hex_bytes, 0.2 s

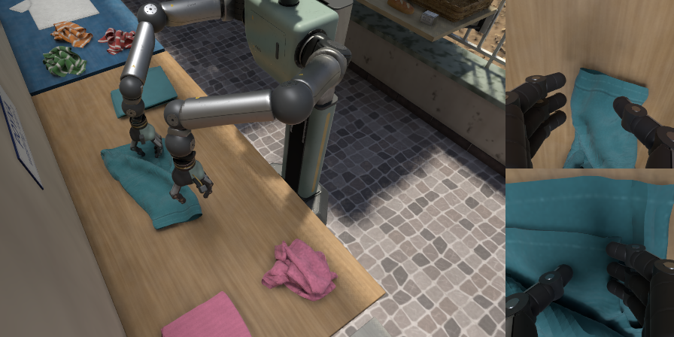R -417 1031 942, 1 100 0, 97 -1 24, 36, tips 0 -27 145, 23 25 146, 0 26 147, -23 26 147. L -194 897 639, 0 100 0, -83 0 -56, 49, tips 0 34 145, 23 -33 147, 0 -32 147, -23 -33 147. Base. Camera 1898, -1 77 64, 100 1 0

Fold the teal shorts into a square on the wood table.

80080182680880A80CB808008008008008008008008008008008008008008008008008008009B8800800800800800800800800800800800800800800800
